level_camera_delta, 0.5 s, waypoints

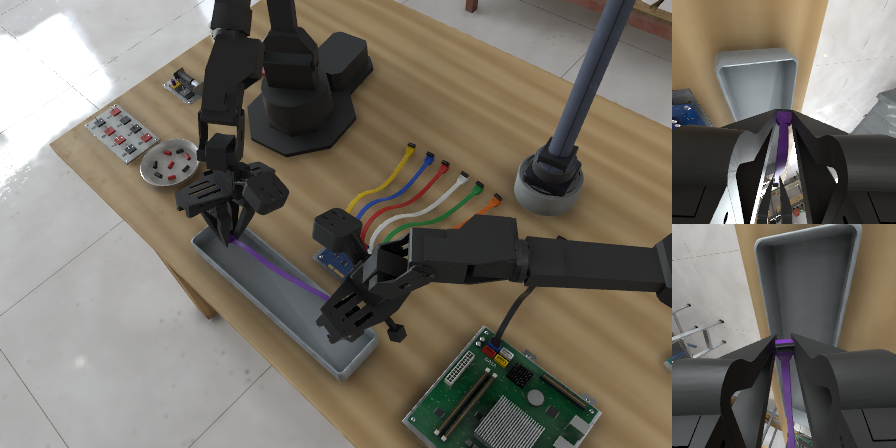R -238 695 451, -15 91 -39, 65 39 65, 13. L -71 681 292, -53 85 -2, -63 -41 -66, 13. Camera 767, -9 83 56, 99 11 0

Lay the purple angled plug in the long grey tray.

R481550505502500509495 L489557502495500502495
